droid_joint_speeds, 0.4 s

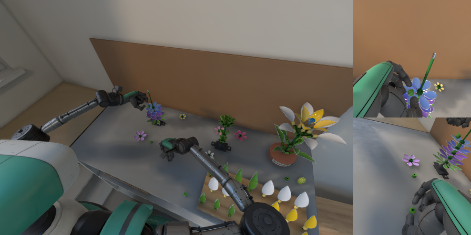R joints 92 77 -94 123 98 -41 0, 432 -157 37, -21 23 -95, 72 69 1, 11, tips 18 28 106, 18 65 108, 6 43 74, -10 40 66, -22 39 60. L joints 90 35 -75 90 69 -45 71, 647 -19 165, -1 -69 -72, -100 0 1, 11, tips 18 -28 106, 17 -66 108, 7 -43 74, -9 -40 66, -21 -39 60. Torso joints 173. Base. Camera 101 -352 761, 61 20 -76, 19 -98 -10

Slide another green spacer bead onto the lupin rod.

[-0.02, 0.02, 0.00, 0.01, 0.04, 0.01, -0.07, 0.89, 0.000, 0.000, 0.000, 0.000, 0.000, 0.000, 0.000, 0.000, 0.000, 0.000, 0.000, 0.000, 0.000, 0.000, 0.000, 0.00, 0.00, 0.00, 0.00, 0.00, 0.00, 0.00, 0.88, 0.000, 0.000, 0.000, 0.000, 0.000, 0.000, 0.000, 0.000, 0.000, 0.000, 0.000, 0.000, 0.000, 0.000, 0.000, 0.000, 0.000, 0.000, 0.000]
